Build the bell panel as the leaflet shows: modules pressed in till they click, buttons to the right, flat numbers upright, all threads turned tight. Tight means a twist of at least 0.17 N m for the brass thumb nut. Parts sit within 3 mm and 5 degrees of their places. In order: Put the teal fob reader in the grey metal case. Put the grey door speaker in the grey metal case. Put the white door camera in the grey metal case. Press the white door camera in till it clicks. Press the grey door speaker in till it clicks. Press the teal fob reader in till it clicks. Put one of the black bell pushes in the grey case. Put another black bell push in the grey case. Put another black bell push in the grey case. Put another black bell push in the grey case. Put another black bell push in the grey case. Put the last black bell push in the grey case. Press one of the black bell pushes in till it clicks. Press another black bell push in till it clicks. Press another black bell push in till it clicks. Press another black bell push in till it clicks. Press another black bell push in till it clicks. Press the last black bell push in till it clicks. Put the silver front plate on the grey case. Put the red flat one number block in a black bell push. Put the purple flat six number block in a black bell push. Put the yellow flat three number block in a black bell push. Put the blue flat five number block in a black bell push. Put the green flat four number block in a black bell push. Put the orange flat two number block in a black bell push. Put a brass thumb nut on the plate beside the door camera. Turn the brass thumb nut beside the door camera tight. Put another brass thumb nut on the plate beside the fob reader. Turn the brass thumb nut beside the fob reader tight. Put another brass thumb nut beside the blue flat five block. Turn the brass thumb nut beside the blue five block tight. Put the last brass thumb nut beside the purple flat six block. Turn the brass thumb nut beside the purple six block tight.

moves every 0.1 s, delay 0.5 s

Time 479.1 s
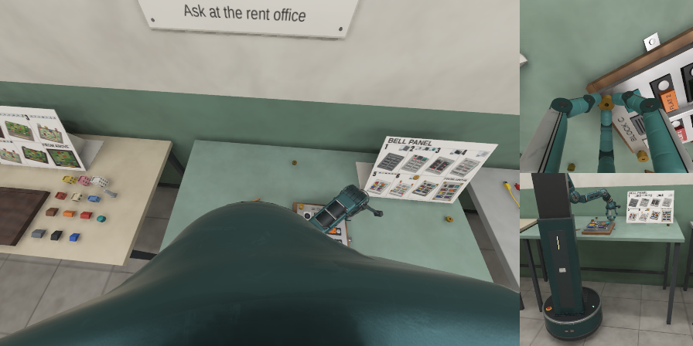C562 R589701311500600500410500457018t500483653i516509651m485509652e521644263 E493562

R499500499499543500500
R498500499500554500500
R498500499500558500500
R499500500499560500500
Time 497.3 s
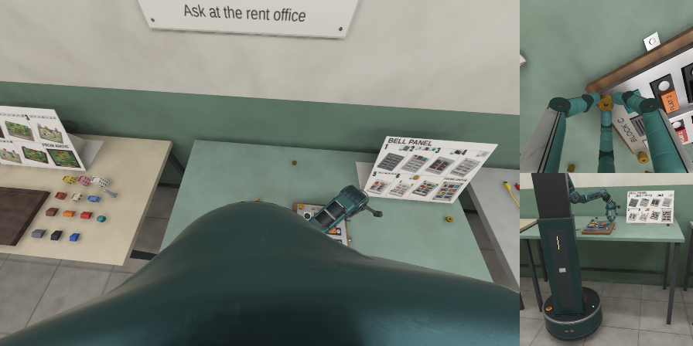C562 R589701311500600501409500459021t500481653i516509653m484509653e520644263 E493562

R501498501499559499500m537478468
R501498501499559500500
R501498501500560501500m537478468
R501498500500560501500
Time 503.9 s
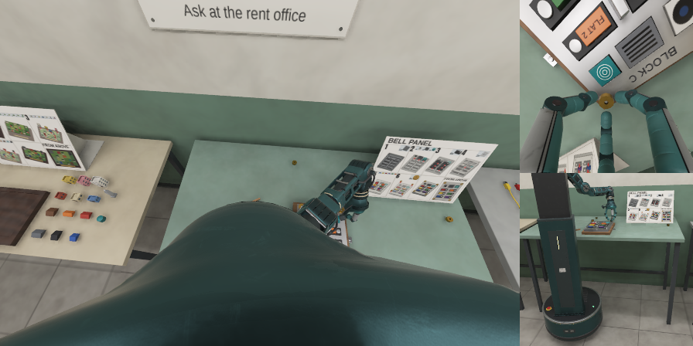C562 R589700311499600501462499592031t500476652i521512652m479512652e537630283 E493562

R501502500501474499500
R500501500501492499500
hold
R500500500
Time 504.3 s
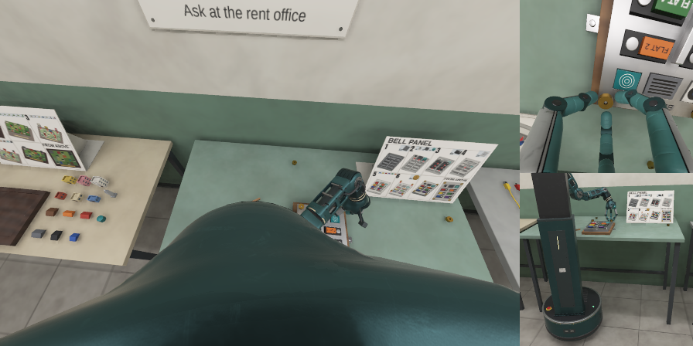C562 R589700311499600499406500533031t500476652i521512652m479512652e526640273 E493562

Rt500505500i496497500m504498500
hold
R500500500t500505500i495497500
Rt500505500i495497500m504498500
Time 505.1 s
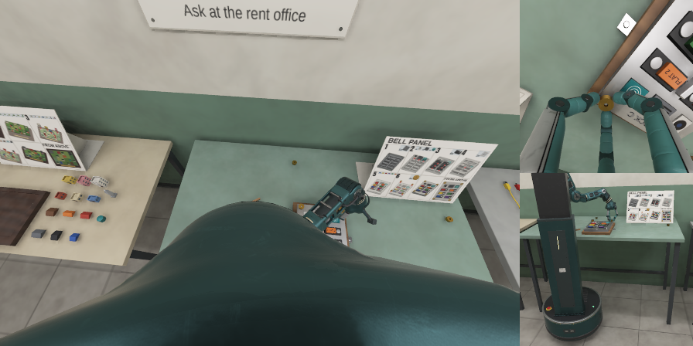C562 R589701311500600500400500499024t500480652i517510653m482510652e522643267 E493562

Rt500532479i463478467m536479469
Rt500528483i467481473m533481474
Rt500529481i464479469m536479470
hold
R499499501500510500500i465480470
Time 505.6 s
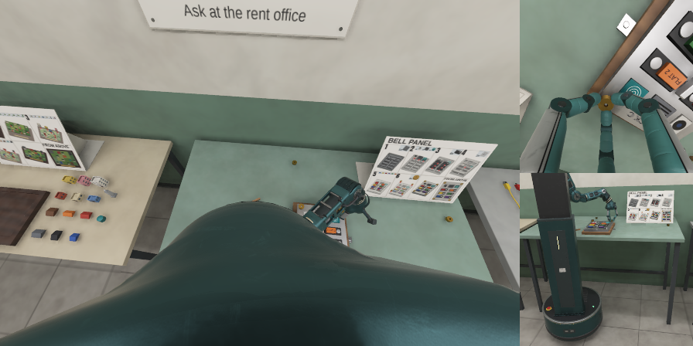C562 R589701311500600500400500500019t500482652i515508652m484509652e522643267 E493562

R499499501500531500500
R499499501500548500500
R499499501500555500500
R500499501500556500500
R500499502499556500500
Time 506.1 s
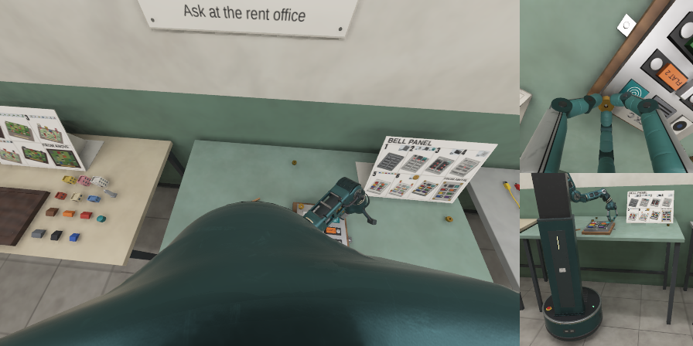C562 R589702310500600500400500501016t500484651i513508651m484509651e522643267 E493562

R500499502499556500500
R501499501499557500500
R501499501500557500500
R501499501500556501500
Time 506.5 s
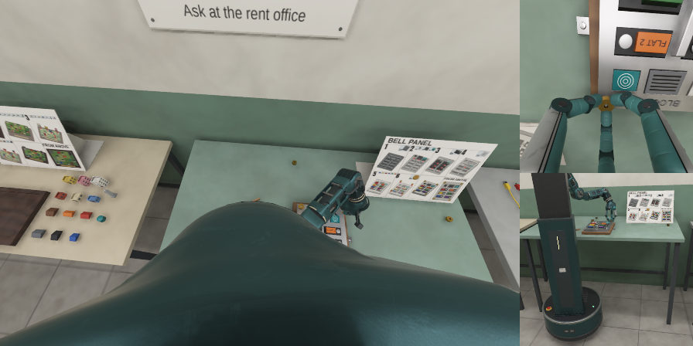C562 R589702310500600501421499562016t500484651i513508651m484509651e527639274 E493562

R501498500500556501500
R501498500500556500500
R501498500500556500500
R501498499500557500500
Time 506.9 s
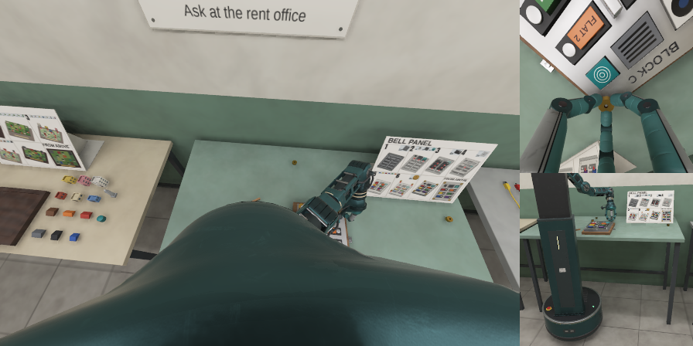C562 R589702311500600501489500599016t500484651i513508651m484509651e538629284 E493562

R501498499500557501500
R501499499500557501500
R501499498500556501500
R501499498501556501500
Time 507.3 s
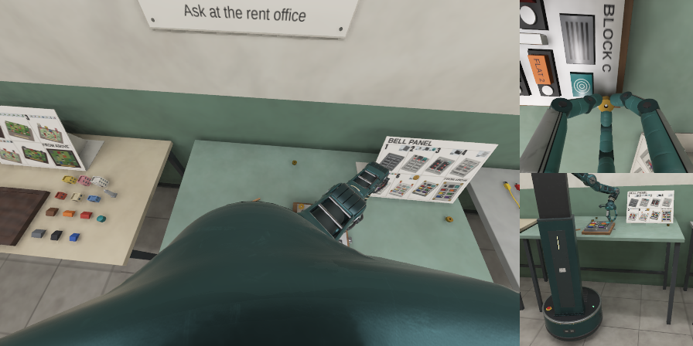C562 R589702311501600500563499578016t500484651i513508651m484509651e551616288 E493562

R500499498501557500500
R499499498500557500500
R499499497500557500500
R498499498501558500500
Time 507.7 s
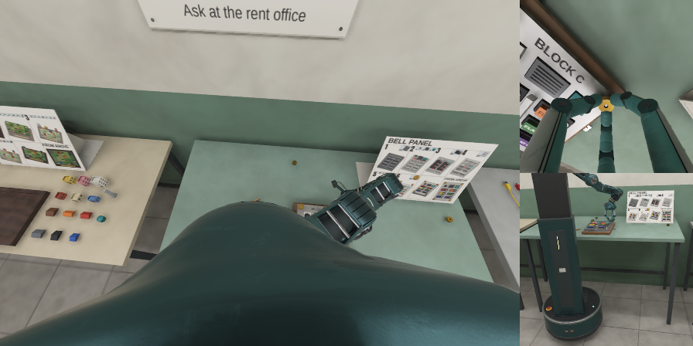C562 R589702311501600499600499509016t500484651i513508651m484509651e555616282 E493562

R498499500501548500500i465481471m534480471
R498499502501527500500
Ri462479468m532481472
hold
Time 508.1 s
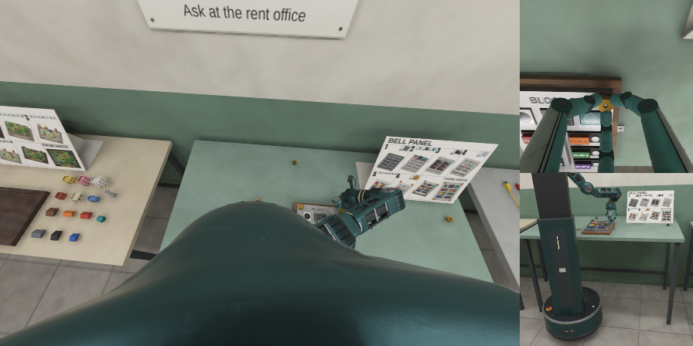C562 R589702311500600499577499436017t500483652i513508651m485509651e546629271 E493562

hold
R502500499500518500500
R502500499500531500500
R501500499500526500500
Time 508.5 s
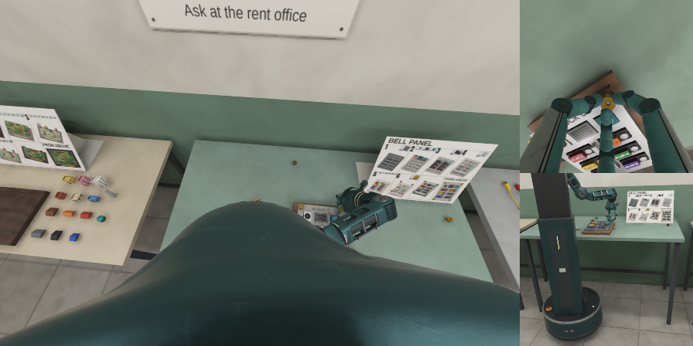C562 R589702311500600500535500406016t500485651i517510653m487507651e537637265 E493562

Rt500526483i463479468m537479469
hold
Rt500524485i465481469
Rt500522485i469482471m535480471
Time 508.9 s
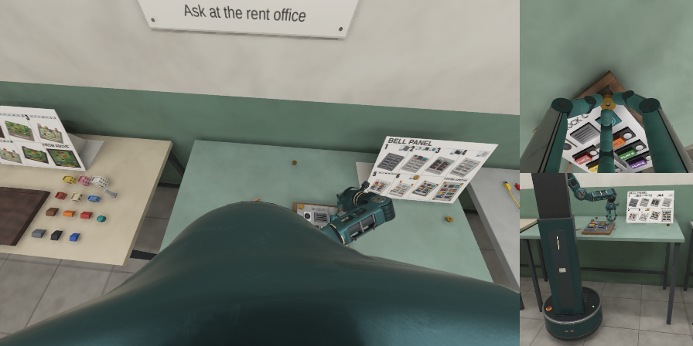C562 R589701311501600500521500402017t500485651i515509652m485509651e535638265 E493562

hold
Rt500522485i469482472m535480472
R496505499t500514491i478487482m527485481
R496504499t500497500i497498496m508495495
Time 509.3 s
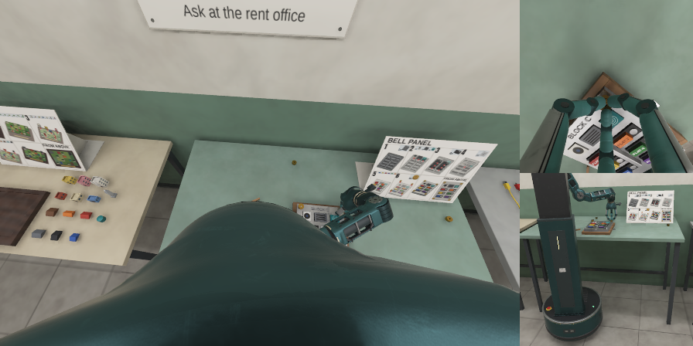C562 R590700311501600501506501400010t500490649i510506650m485509651e532640264 E493562

R496502499t500485503i512507502m494504501
R496500499t500482504i515509503m491505502
Rt500481505i515508504m488507503
R499499500t500493502i507504502m494503502
Rt500500501i501501500
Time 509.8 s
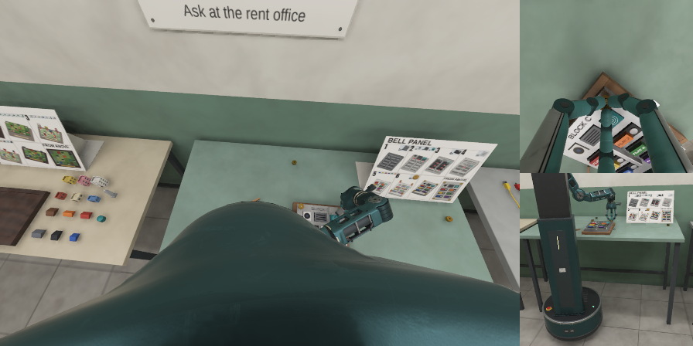C562 R590700311501600500506500400010t500489649i510506650m485509651e532640264 E493562

Rt500503500m501500500
hold
hold
R499492502500490501500
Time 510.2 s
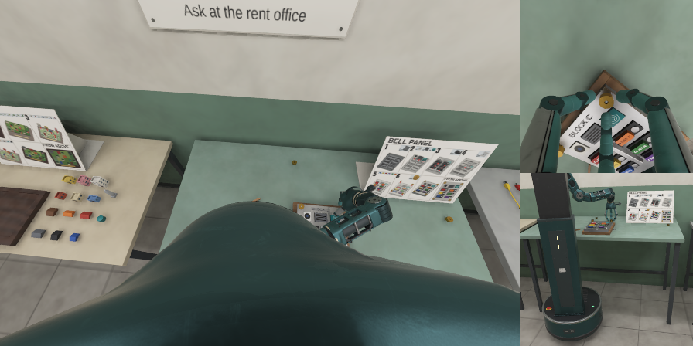C562 R589700311500600500505500400040t500470653i524514653m476514652e531640263 E493562

R498485505499477502500
R495483512499464502500
R491485519499456503500
R489489525500451502500
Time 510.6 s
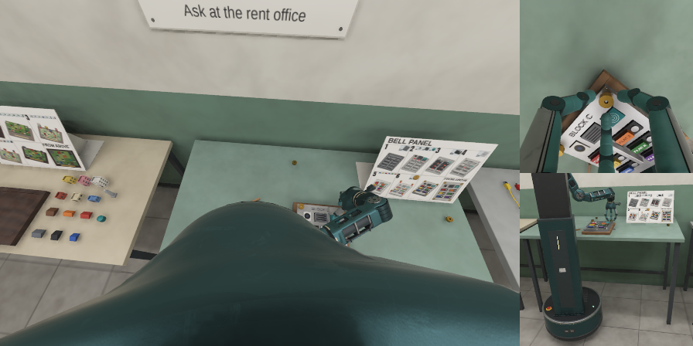C562 R589700311500600500505500400039t500473653i524514652m476514653e531640263 E493562

R488492528500450502500
R487497529500450501500
R487499529501450499500
R487501528502451497500
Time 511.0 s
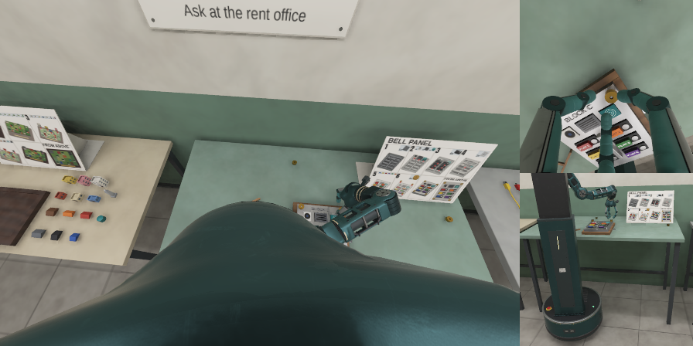C562 R587695314499600499541499409038t500473653i524514652m476514653e536637267 E493562

R487502528502451496500
R487501525503451495500
R487500523503451495500
R487498520502451497500
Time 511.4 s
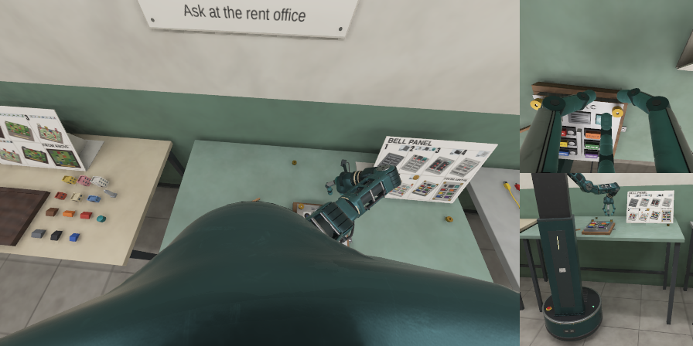C562 R582692325499600497591500459038t500473653i524514652m476514653e545627279 E493562

R486495519500450498500
R486493517499450499500
R485492516499450500500
R485490516498450501500
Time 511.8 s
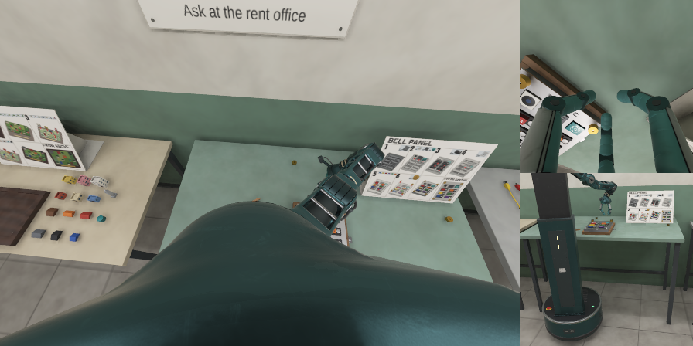C562 R577693336506600502596494528038t500473653i524514652m476514653e547616294 E493562

R484489515496450501500
R484488517496451501500
R484489518496451501500
R484490520497451501500
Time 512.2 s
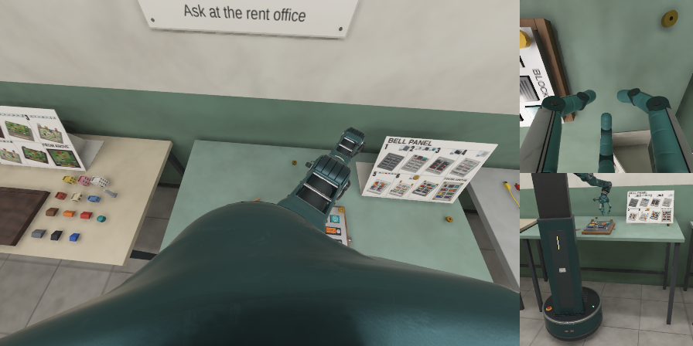C562 R572691344505600507554491584038t500473653i524514652m476514653e542608304 E493562

R484491522497450501500
R484492524498450500500
R483493524499450500500
R482494525500450500500
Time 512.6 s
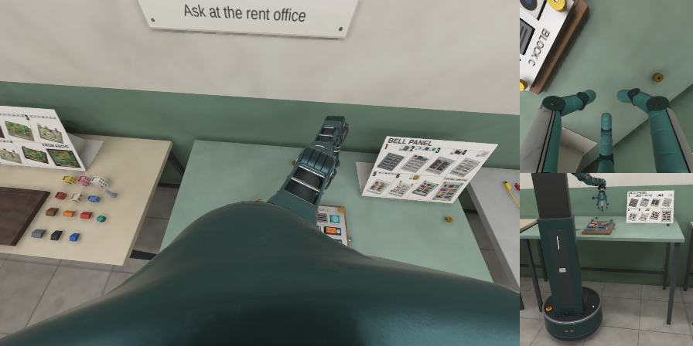C562 R565686351499600504486496599038t500473653i524514652m476514653e534608310 E493562

R481495526500450500500
R481495527501451500500
R480494529502452500500
R482494527503459499500
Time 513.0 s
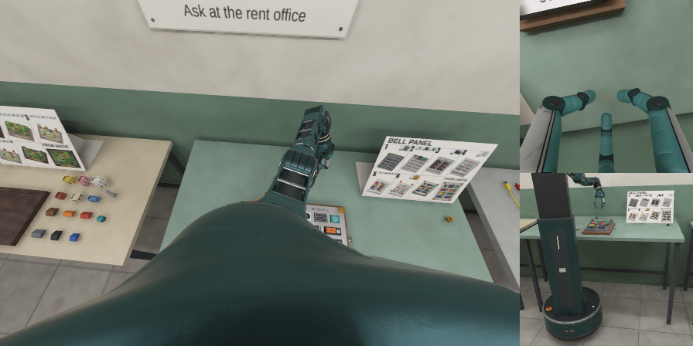C562 R559683360497600499424499565038t500473653i524514652m476514653e525612312 E493562

R485496522503470500500
R492497513502483500500
R497499505
hold
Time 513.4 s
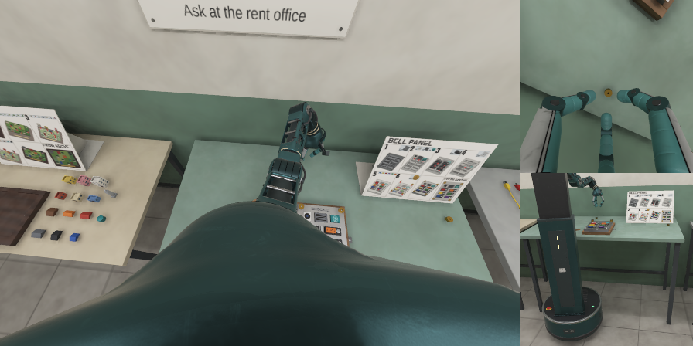C562 R551680371499600497400499499038t500473653i524514652m476514653e517618309 E493562

hold
hold
R500505500e501505500
R500513500e501513500
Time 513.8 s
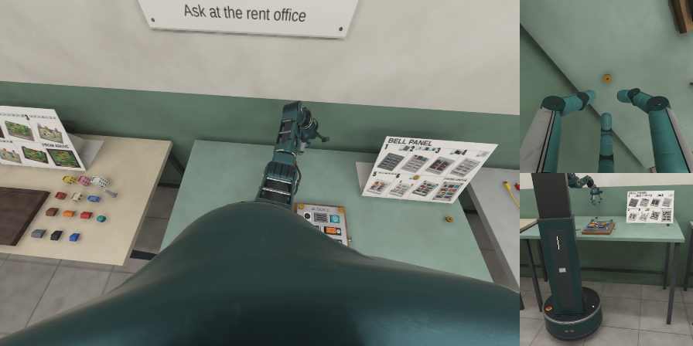C562 R546678379501600500407500462038t500473653i524514652m476514653e514620308 E493562

R500521500e500520500
R500526500e500522500
R500527500e500522500
R500524500e500521500
R500519500e500521500
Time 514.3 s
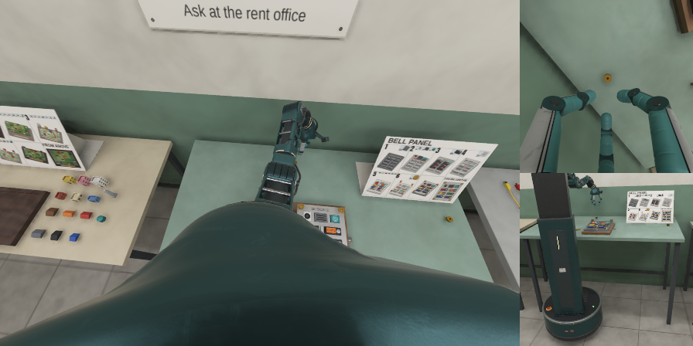C562 R546679379500600500407500463038t500473653i524514652m476514653e514621308 E493562

R500512500e500520500
hold
hold
hold
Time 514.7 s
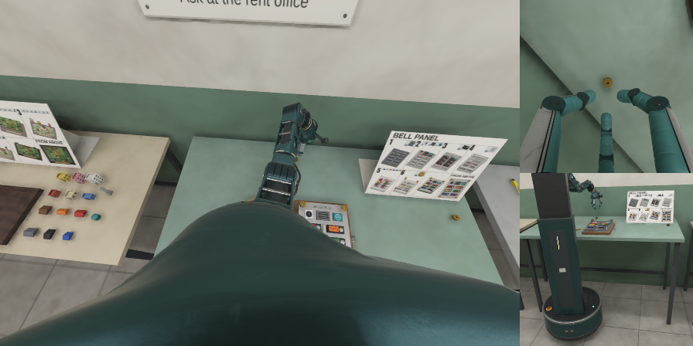C562 R546680379500600500407500463038t500473653i524514652m476514653e514621308 E493562

hold
hold
R500508500500497500500
R500516500500495500500
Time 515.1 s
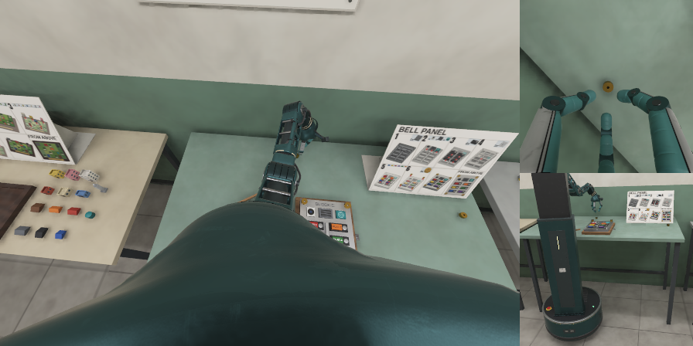C562 R546678379500600500407500463038t500473653i524514652m476514653e514621308 E493562

R500520499
R500517500
R500511500
hold
